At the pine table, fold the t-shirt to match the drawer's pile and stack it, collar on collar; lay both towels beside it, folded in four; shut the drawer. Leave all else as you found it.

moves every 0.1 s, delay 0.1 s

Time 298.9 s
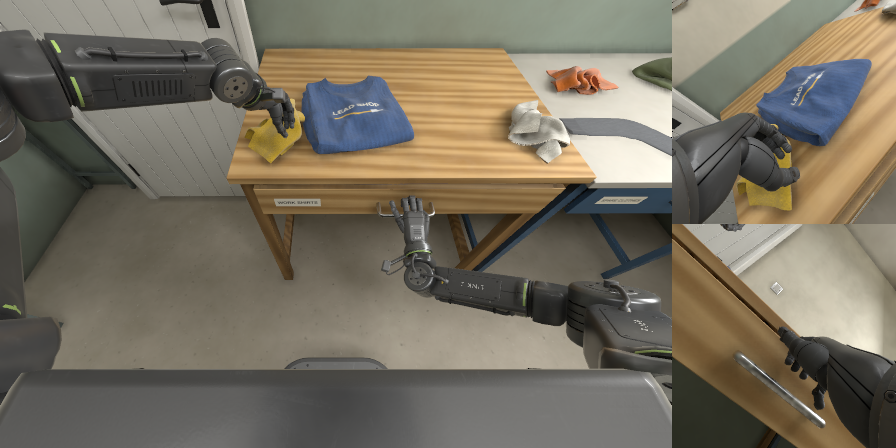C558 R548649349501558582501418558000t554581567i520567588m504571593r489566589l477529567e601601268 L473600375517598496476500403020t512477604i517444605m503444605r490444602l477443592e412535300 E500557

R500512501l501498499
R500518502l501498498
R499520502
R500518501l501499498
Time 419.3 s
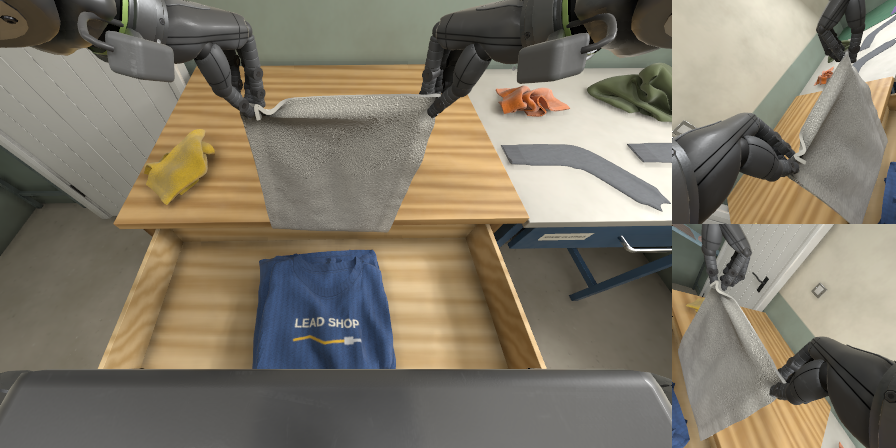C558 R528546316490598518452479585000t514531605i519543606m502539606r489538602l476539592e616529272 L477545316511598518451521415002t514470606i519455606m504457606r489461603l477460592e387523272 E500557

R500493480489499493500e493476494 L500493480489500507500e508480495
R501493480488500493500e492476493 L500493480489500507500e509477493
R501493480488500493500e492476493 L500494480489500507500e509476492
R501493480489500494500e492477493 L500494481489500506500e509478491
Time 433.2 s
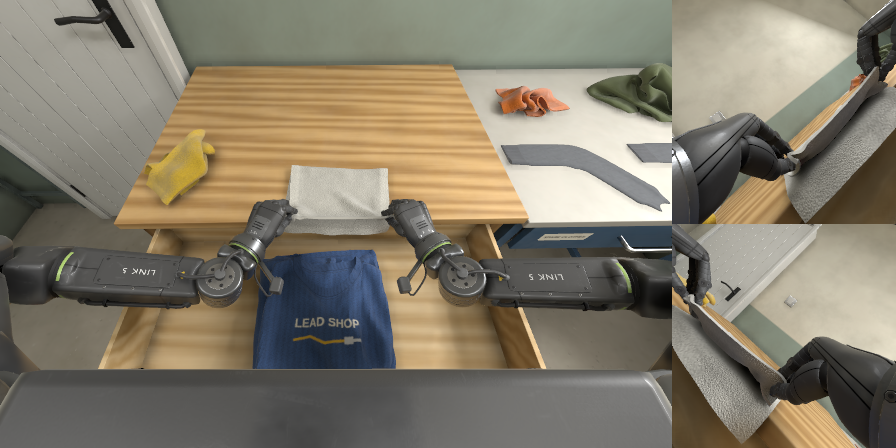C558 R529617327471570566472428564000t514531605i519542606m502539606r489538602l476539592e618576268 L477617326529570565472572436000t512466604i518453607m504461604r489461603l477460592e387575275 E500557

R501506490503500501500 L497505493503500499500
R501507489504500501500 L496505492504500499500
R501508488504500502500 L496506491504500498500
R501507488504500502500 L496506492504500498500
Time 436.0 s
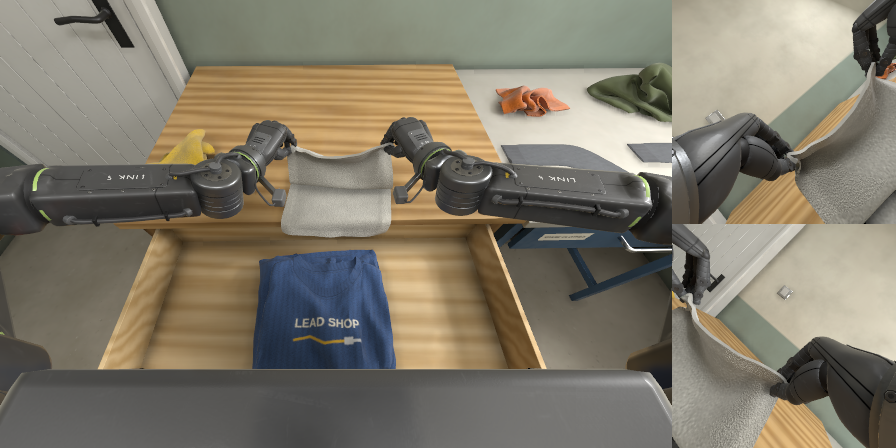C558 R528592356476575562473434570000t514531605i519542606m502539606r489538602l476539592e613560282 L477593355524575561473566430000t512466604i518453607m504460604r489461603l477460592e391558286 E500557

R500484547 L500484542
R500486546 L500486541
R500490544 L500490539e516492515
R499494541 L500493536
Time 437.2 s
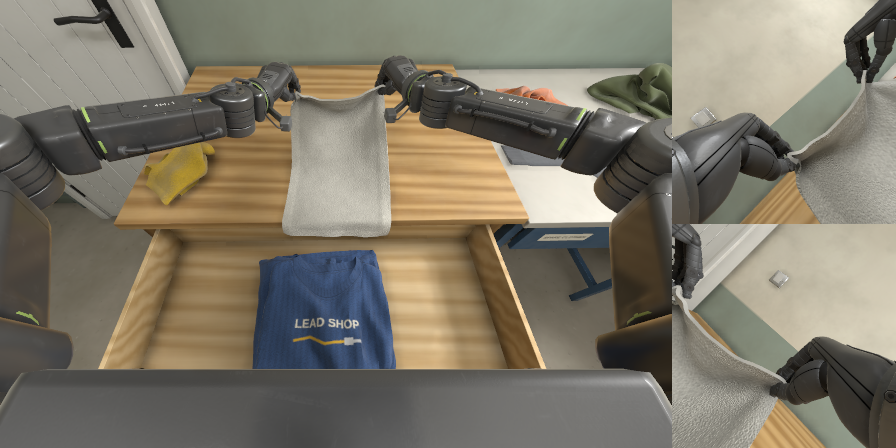C558 R528587397476575562473434570000t514531605i519542606m502539606r489538602l476539592e594556298 L478587392524575561473566430000t512466604i518453607m504460604r489461603l477460592e406554298 E500557

L500499503
hold
hold
R500499499
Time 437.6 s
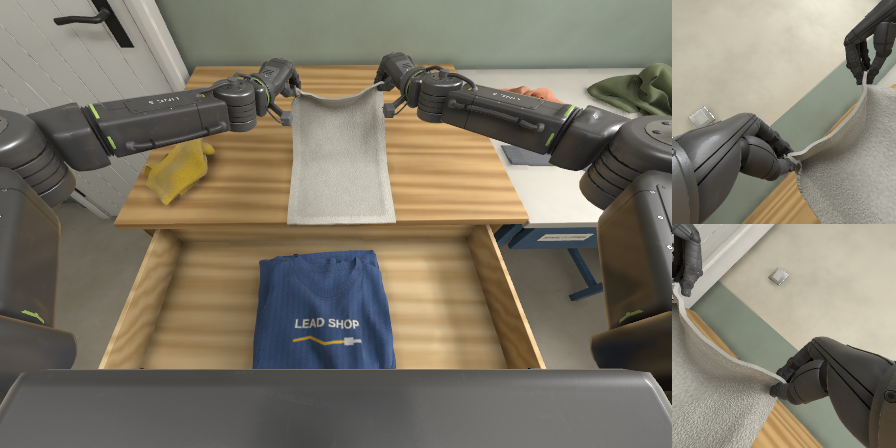C558 R528587400476575562473434570000t514531605i519542606m502539606r489538602l476539592e592557300 L478587395524575561473566430000t512466604i518453607m504460604r489461603l477460592e408554299 E500557

hold
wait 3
R501496490 L501497492
R502493480 L501496486
R502490473 L501494481e492493496
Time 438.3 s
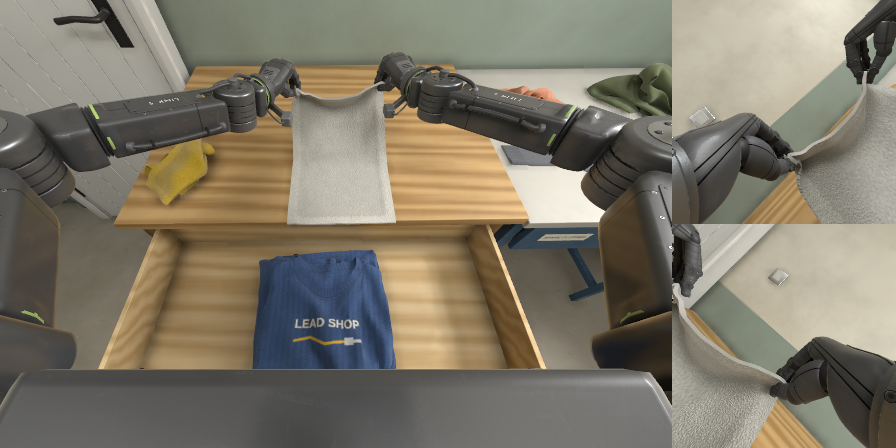C558 R528587399476575562473434570000t514531605i519542606m502539606r489538602l476539592e592557299 L478587394524575561473566430000t512466604i518453607m504460604r489461603l477460592e408554299 E500557

R502489469e518490489 L502494479
R502490469499500500500e517488489 L502494479
R502490469 L502495478
R503490465 L502494472
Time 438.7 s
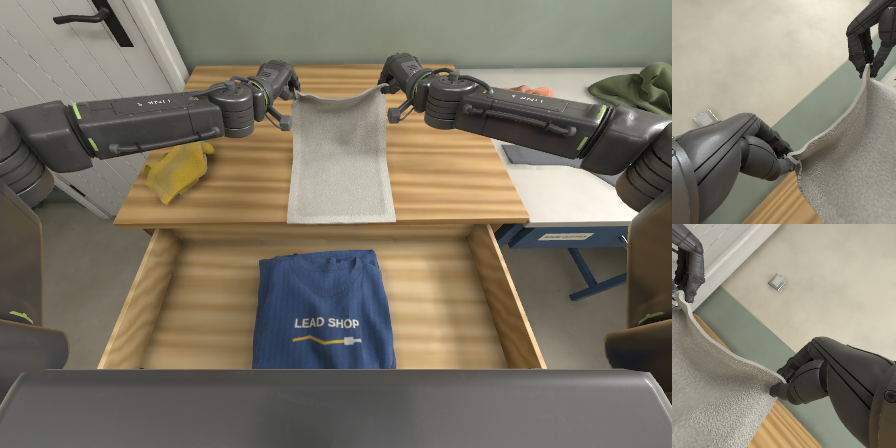C558 R529583390477575562474434570000t514531605i519542606m502539606r489538602l476539592e598554295 L478585388524575562473566430000t512466604i518453607m504460604r489461603l477460592e405551297 E500557

R503490460 L502493465
R503490456 L502492460
R503492454 L502493458
R503502456 L501503459e487501489
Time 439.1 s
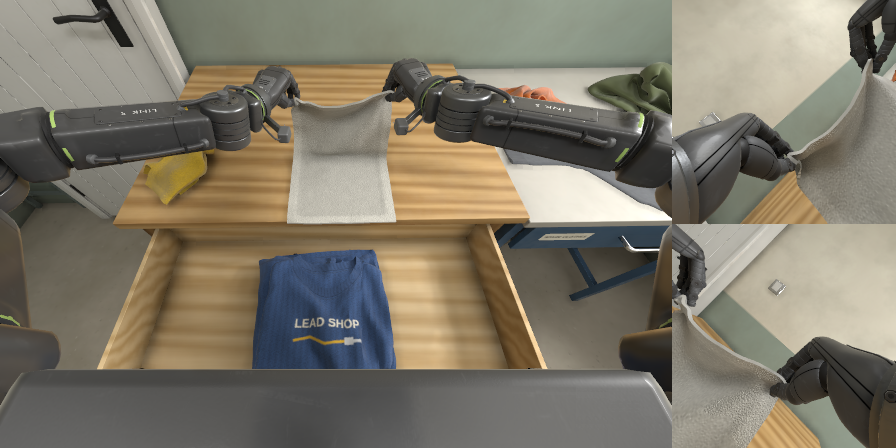C558 R529580377477575562474434571000t514531605i519542606m502539606r489538602l476539592e605552290 L479583377524575562473566430000t512466604i518453607m504460604r489461603l477460592e400551294 E500557

R502514459 L501514461
R502523462 L501522463
R501526463e511515486 L500525464
R501527463e511514486 L500526464
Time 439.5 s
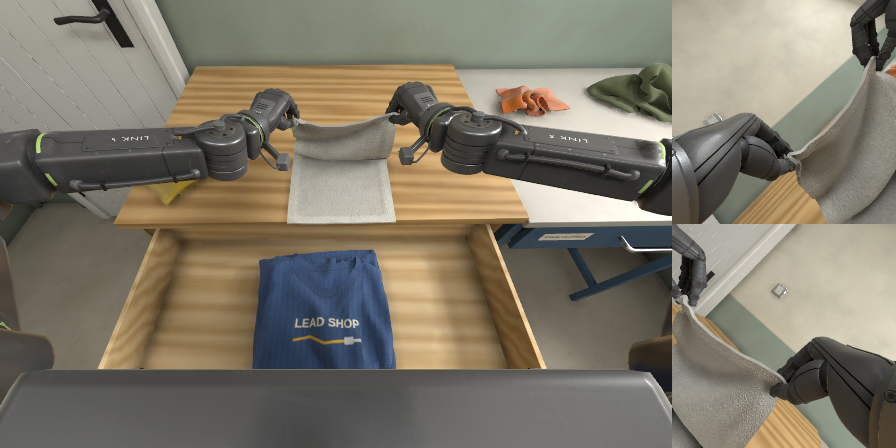C558 R530585364477575562474434571000t514531605i519542606m502539606r489538602l476539592e611555284 L479587364524575562473566430000t512466604i518453607m504460604r489461603l477460592e395553290 E500557

R502527463e510514486 L500526464
R502528465501499500500e510517485 L500527466501501499500
R502529467502498501500e508519485 L500528468502502499500
R501530469503498501500e507519486 L500529469503502499500
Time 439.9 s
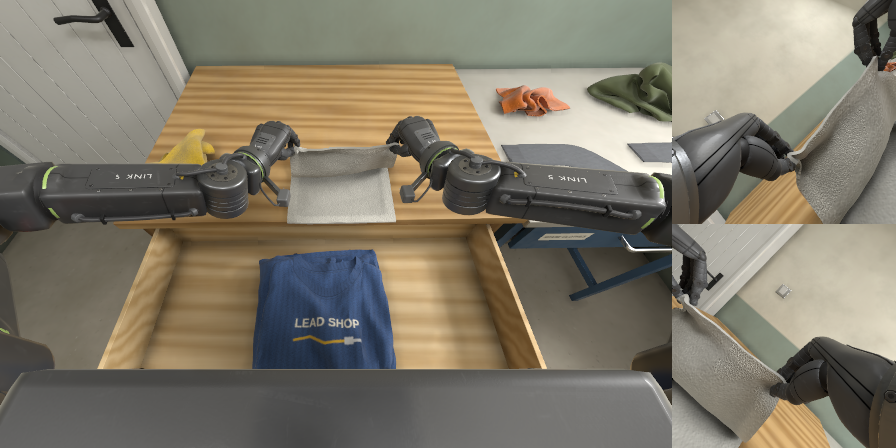C558 R531593352476575562473434570000t514531605i519542606m502539606r489538602l476539592e615559279 L479596353524575562473567430000t512466604i518453607m504460604r489461603l477460592e392559287 E500557

R501530470504498501500 L500529469503502499500
R501530470504498502500 L500529469504502498500
R501530470504498502500 L500528470504502498500
R501528473503498502500 L500525474503502498500e498518491
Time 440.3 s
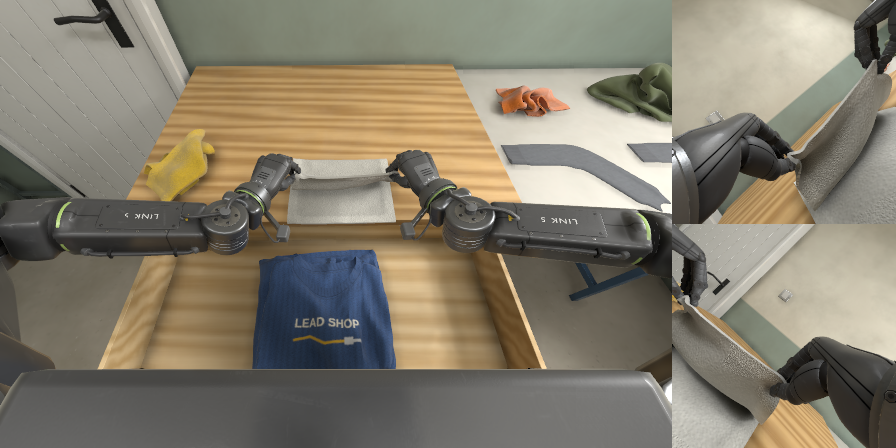C558 R531604343474572565473430566000t514531605i519542606m502539606r489538602l476539592e617566274 L479606343527572564472570434000t512466604i518453607m504460604r489461603l477460592e391566283 E500557

R501526476503498501500 L500523478503502499500e499515493
R501524479503498501500 L499521481503502499500e499512494
R501523481503498501500 L499519483
R501516487 L499513487502501499500
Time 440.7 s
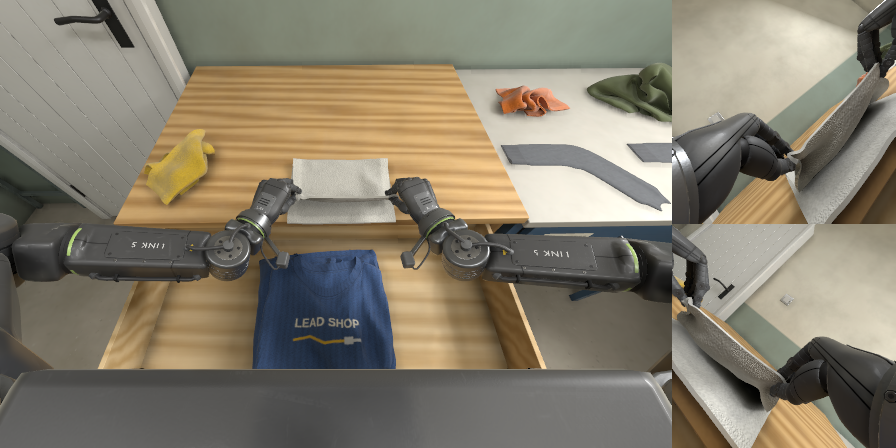C558 R531612335471569567473428563000t514531605i519542606m502539606r489538602l476539592e618572270 L479614336529569566472572437000t512466604i518453607m504460604r489461603l477460592e390572280 E500557

R501509492
hold
hold
hold
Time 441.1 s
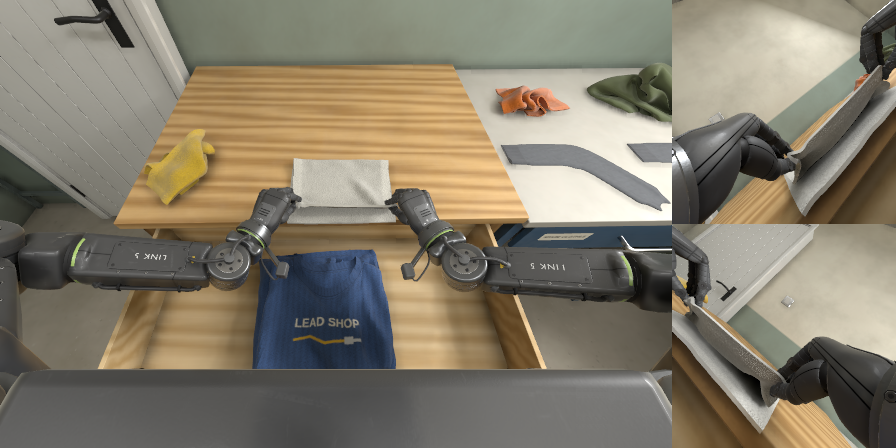C558 R531616333470568567472427562000t514531605i519542606m502539606r489538602l476539592e618574268 L479616334530568567472573438000t512466604i518453607m504460604r489461603l477460592e390574279 E500557

hold
R500503495 L499503495
R501507491502500501500 L499506491501500499500
R501510487 L498509487502500499500
R501511486503500501500 L498509485503500499500
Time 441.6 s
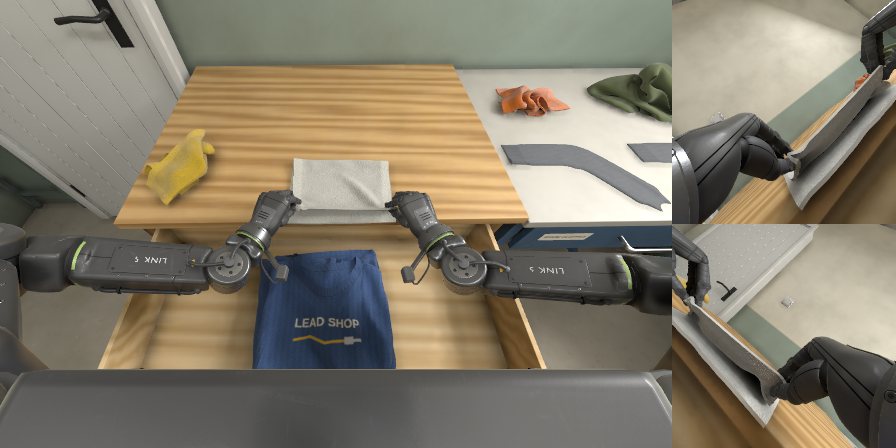C558 R532617331470567568473426561000t514531605i519542606m502539606r489538602l476539592e618575268 L478617332530567567473574438000t512466604i518453607m504460604r489461603l477460592e390575279 E500557

R501508486502500501500 L498507486
R500506487502500501500 L498505487502500499500
R500503487 L498503488
R501502487 L498502488
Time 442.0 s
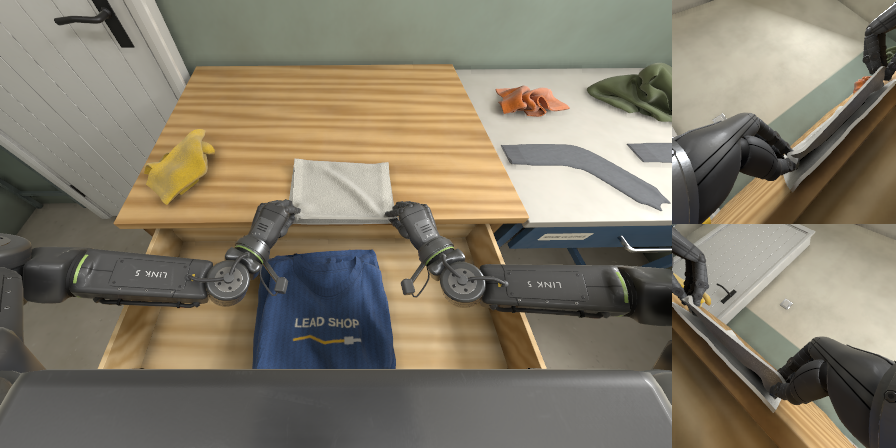C558 R532620327470565569474424560000t514531605i519542606m502539606r489538602l476539592e618577266 L478620328531565569473576440000t512466604i518453607m504460604r489461603l477460592e389578277 E500557

R501501487501500501500e501500498 L498501488501500499500
R501502488 L499501488
R500501491 L499501492
L499500495501500500500
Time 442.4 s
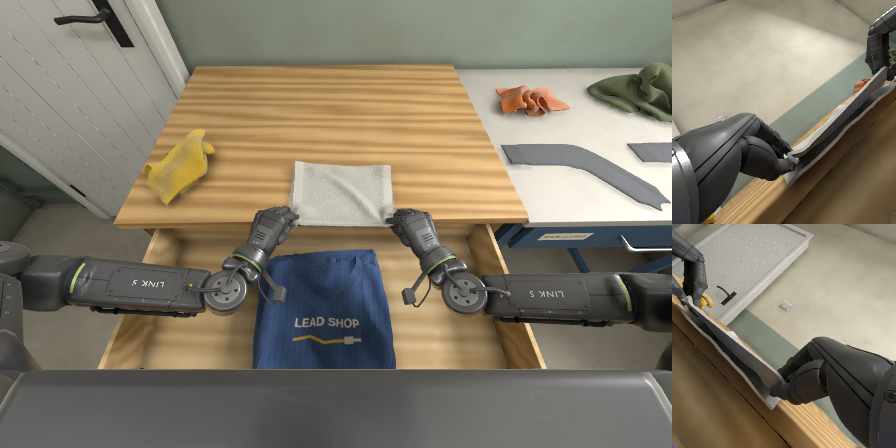C558 R532620323469564570474423559000t514531605i519542606m502539606r489538602l476539592e618578265 L477620325532564570474576441000t512466604i518453607m504460604r489461603l477460592e389579275 E500557

L499500498
hold
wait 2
Rt500514495i498492497m501498498r500502500l500502500 Lt502490497i499510497m500499500r500499500l499498500
Rt499504498i499504501m501507500r500507500l499509501 Lt501500499i500501499m500493501r499491501l497491501
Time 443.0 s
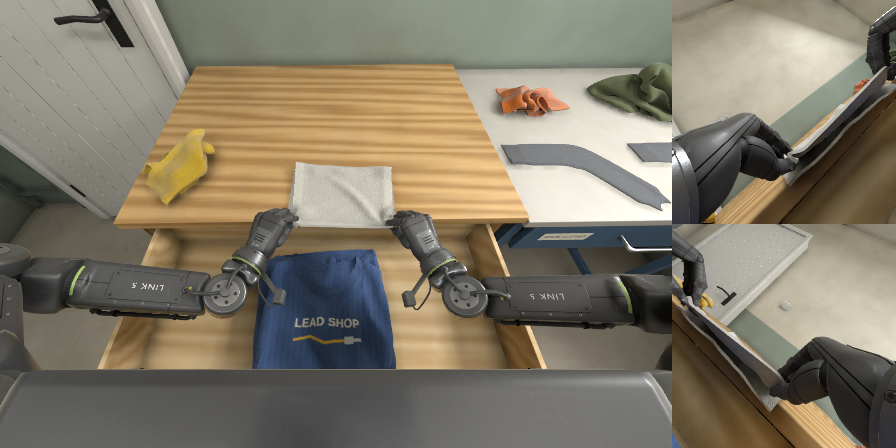C558 R532620323469564570474423559000t514531605i519542606m502539606r489538602l476539592e618578265 L477620324532564570474577442000t512466604i518453607m504460604r489461603l477460592e388579274 E500557

Rt499493499i500512500m500513500r499515501l499516501 Lt501510500i500492499m500486501r499486500l498483501
Rt499489499i499515500m500515500r500519500l500518500 Lt501514500i500489499m500483501r500484500l500483500
Rt500487499i499514498m501511499l501511499 Lt501514500i500486499r501490499l501489499
Rt500493500i499508499m501509500 Lt500508500i500493499m500493500r501492499l501495499
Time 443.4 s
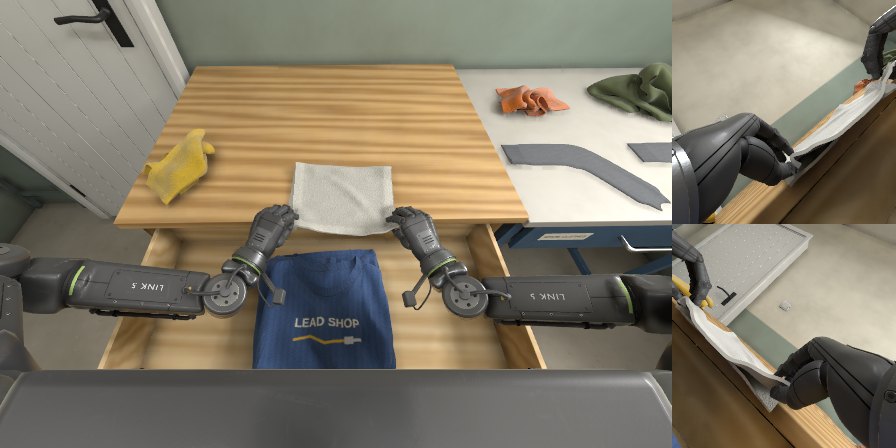C558 R532620323469564570474423559012t513527604i518551606m503550606r489551603l476554593e619578265 L477620324532564570474577442013t513473604i518447606m504448605r488449603l475446593e388579274 E500557

Rl501504499 Lt500502500i500498500l501496499
Rm500503500 Li500501500
hold
hold
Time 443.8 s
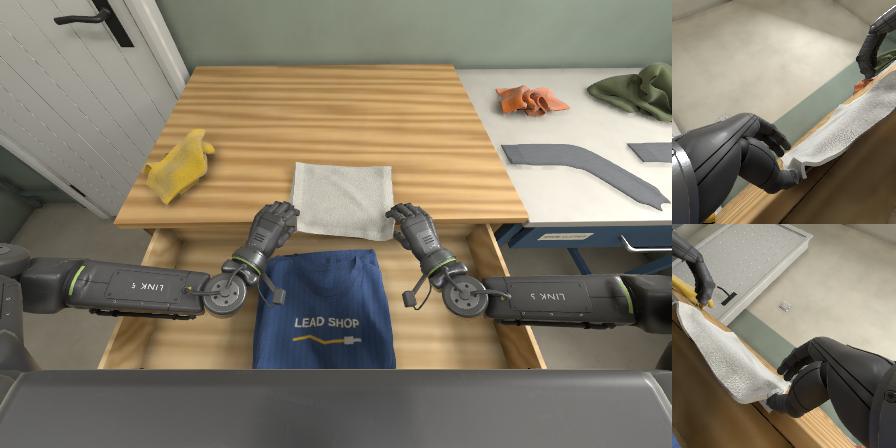C558 R532620323469564570474423559027t513519604i517559605m504559606r489559602l477560592e619578265 L477620324532564570474577442027t513480604i518440606m504441605r489441602l477439592e388579274 E500557

R502499497 L498500497
R505499494 L495500494
R509500491 L492500490
R511500489 L490499488
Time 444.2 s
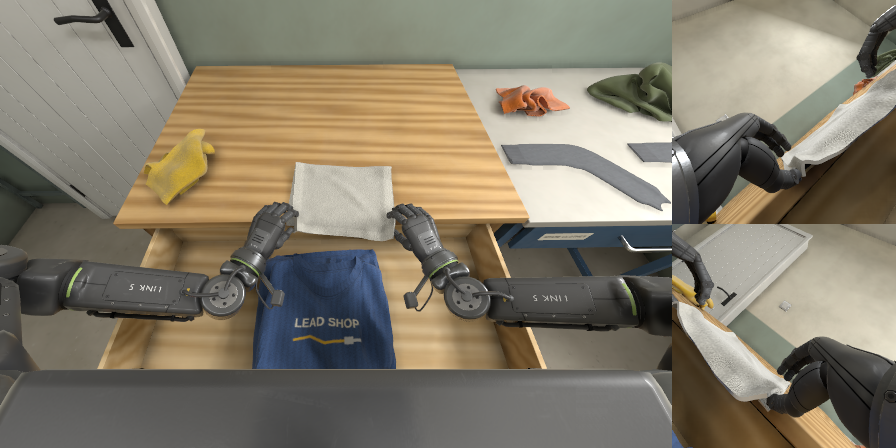C558 R533620322469564570474423559027t513520604i517559605m504559605r489559602l477561592e619577264 L476620323532564570474577442026t513480604i518441605m504441605r489441602l477439591e388579274 E500557

R514498488499498499500 L489498486499500500500e491492490
R517494488495496497500 L488496485498500501500
R520490489492493495500 L488494483497500502500
R522488489490492495500 L489494481496500502500
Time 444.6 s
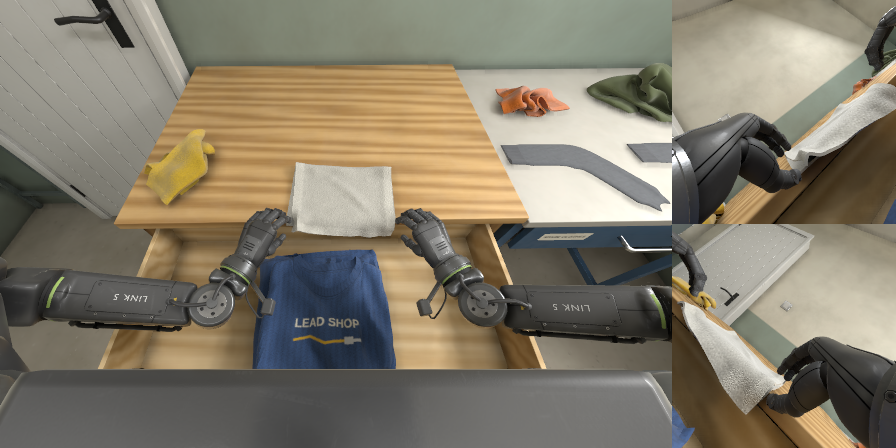C558 R538620318468567567471426560027t513520604i517559605m504559605r489559602l477561592e622574259 L473620319531565569473576441026t513480604i518441605m504441605r489441602l477439591e385577270 E500557

R519489491492493496500 L491494484
R512493494495495497500
L497499495499500500500
L499500498
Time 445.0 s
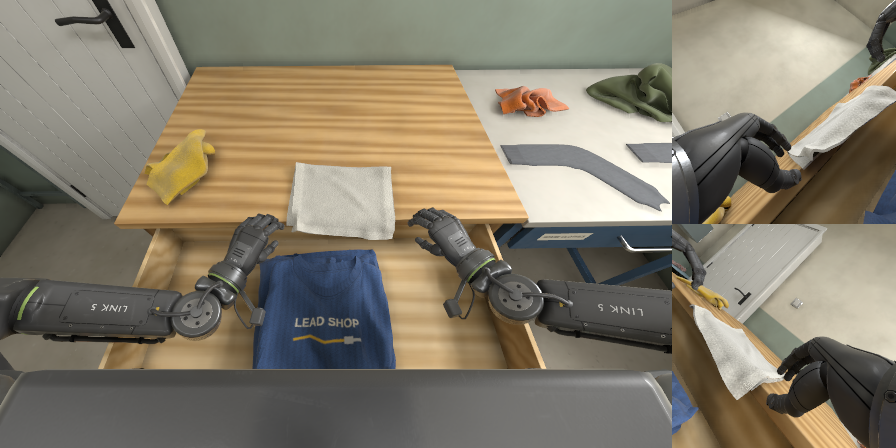C558 R543617316467574559463432564027t513520604i517559605m504559605r489559602l477561592e627565250 L470619315530568567472574438026t513480604i518441605m504441605r489441602l477439591e382575266 E500557

hold
hold
hold
hold
